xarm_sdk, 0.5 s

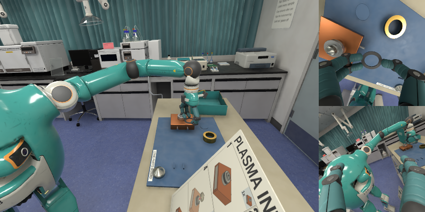R 370 -69 1218, -53 84 -9, 80 46 -39, 126, tips 0 -75 146, 12 74 147, -12 74 147. L 441 569 961, 0 -1 -100, 80 -61 0, 38, tips 0 28 130, 12 -26 130, -12 -26 131. Base. Camera 664 30 1327, -52 73 -44, 83 56 -5
right.set_servo_cartesian([369.8, -69.3, 1218.3, -102.4, -66.4, 43.6])
right.set_gripper_position(850)
right.move_thumb(0.0, -74.9, 145.6)
right.move_index(11.5, 73.6, 146.7)
right.move_middle(-11.5, 73.6, 146.7)
left.set_servo_cartesian([441.2, 569.4, 961.0, 179.7, 0.2, 52.7])
left.set_gripper_position(254)
left.move_thumb(0.0, 28.3, 129.6)
left.move_index(11.5, -26.5, 130.3)
left.move_middle(-11.5, -26.5, 131.0)
base.move(0.0, 0.0, 0.0)

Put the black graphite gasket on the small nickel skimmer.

right.set_servo_cartesian([369.6, -69.4, 1217.9, -102.4, -66.4, 43.7])
left.set_servo_cartesian([370.8, 636.4, 970.5, 179.5, 0.5, 42.6])
left.set_gripper_position(154)
left.move_thumb(0.0, 25.0, 128.5)
left.move_index(11.5, -24.3, 130.3)
left.move_middle(-11.5, -24.4, 130.2)
